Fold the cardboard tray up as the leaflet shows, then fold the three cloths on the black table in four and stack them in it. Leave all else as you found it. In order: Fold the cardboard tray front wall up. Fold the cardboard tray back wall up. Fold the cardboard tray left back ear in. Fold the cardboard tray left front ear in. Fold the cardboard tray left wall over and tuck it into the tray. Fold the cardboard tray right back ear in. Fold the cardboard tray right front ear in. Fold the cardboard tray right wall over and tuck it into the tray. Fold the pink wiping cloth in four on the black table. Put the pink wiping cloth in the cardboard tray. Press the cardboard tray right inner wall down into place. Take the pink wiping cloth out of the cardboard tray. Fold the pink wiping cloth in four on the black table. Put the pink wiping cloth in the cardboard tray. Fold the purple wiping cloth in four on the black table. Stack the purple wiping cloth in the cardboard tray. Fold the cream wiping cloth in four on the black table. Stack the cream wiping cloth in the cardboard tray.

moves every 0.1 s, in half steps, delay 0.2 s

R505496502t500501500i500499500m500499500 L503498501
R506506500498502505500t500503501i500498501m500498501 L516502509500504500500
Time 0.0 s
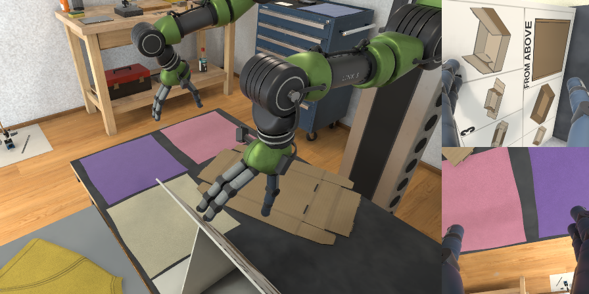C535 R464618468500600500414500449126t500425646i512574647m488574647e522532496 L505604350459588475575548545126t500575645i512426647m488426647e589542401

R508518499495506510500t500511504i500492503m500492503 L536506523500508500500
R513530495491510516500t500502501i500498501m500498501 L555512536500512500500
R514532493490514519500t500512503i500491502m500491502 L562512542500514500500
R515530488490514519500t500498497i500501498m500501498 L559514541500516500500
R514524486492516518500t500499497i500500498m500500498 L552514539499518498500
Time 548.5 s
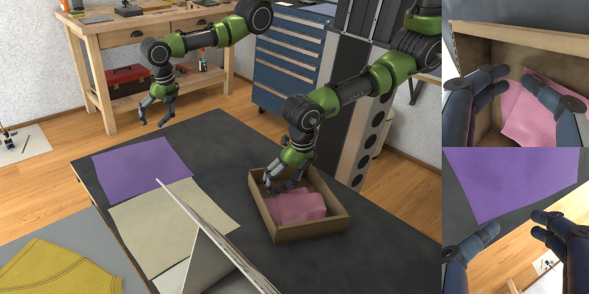C535 R440635478459590485416456468038t500472645i512527647m488526647e522560521 L534648412455589489586546520013t500515646i512485646m488486647e619562446

hold
L500500500
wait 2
L500500500499500503500
L500502500t500500499
L500502500499500504500
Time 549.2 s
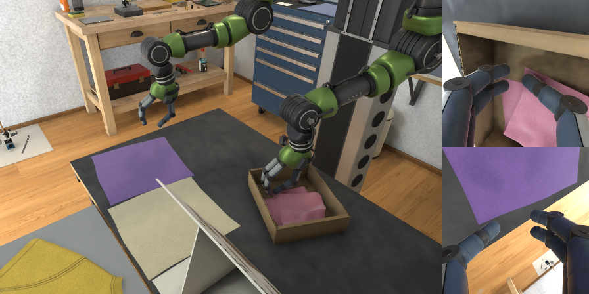C535 R440635478459590485416456468038t500472645i512527647m488526647e523560521 L533648412455589489586546520014t500516646i512485646m488486647e618562445

L499502498499500504500
L497500497497500510500
L492500494496500514500t500500501
L489500493495500517500
L489500493495500517500
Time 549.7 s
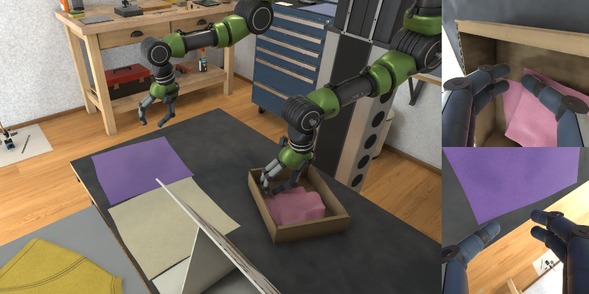C535 R440635478459590485416456468038t500472645i512527647m488526647e523560521 L532649411451586488584550519013t500516645i512485646m488486647e619562446

L492498494495500517500
L492496494496500518500
L492496494496500518500
L492496494498500518500
L492498494496500514500
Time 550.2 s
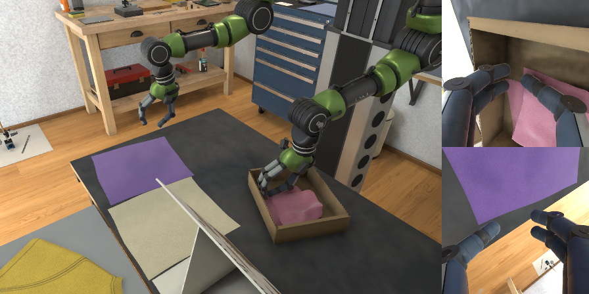C535 R440635478459590485416456468038t500472645i512527647m488526647e522560521 L529648410441579486577561518013t500515646i512485646m488486647e621561447

L492498496
L495500498498500505500
hold
hold
hold
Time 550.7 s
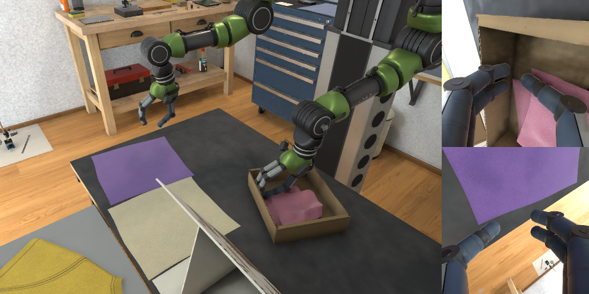C535 R440635478459590485416456468038t500472645i512527647m488526647e522560521 L527648409435574484572567516013t500515646i512485646m488486647e623560449

L503492501501500497500
L503488503502500495500
L504486505502500495500
L506488506502500495500
L514494510503500490500
L521496512504500486500
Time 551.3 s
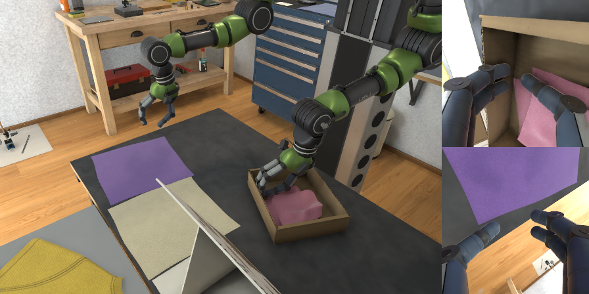C535 R440635478459590485416456468038t500472645i512527647m488526647e522560521 L527647409436575485574566517013t500515646i512485646m488486647e623560449

L528500513505500483500
L528500513503500484500
L523504511504500486500
L516508509
L510512505502500493500
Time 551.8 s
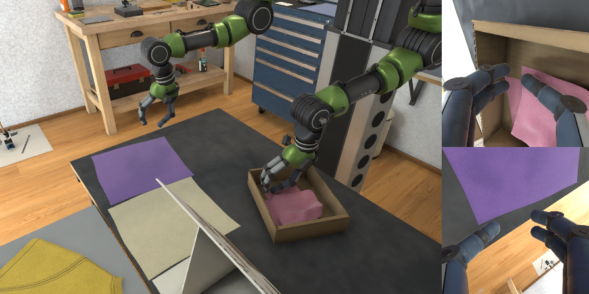C535 R440635478459590485416456468038t500472645i512527647m488526647e523560521 L532646411443581487579558519013t500515646i512485646m488486647e623560448

L508514504
L504510501501500496500
L503504501
hold
Lt500501500
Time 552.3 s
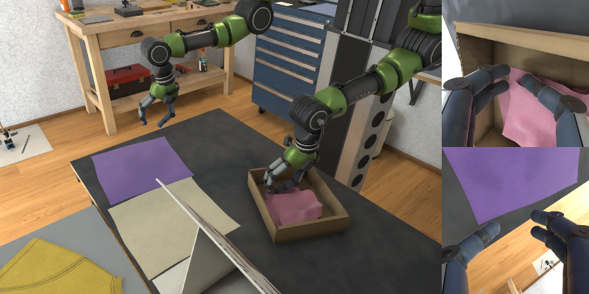C535 R440635478459590485416456468038t500472645i512527647m488526647e522560521 L534648413448585488582553519012t500515646i512485646m488486647e623561448

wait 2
L500500500t500502500
L497500499
L494500496
L492500494t500502501
L489500493
L489500493
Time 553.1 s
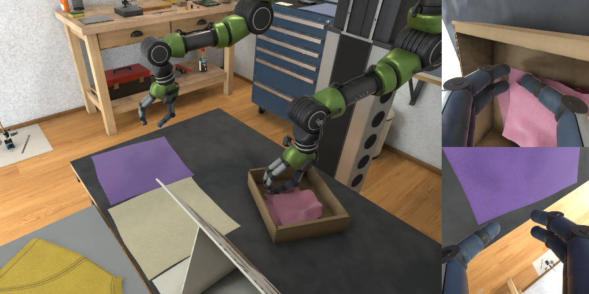C535 R440635478459590485416456468038t500472645i512527647m488526647e522560521 L533649412449585488583553519013t500515645i512485646m488486647e622561447

L488500491
L488500491
L488500491
L489500493
L492500494
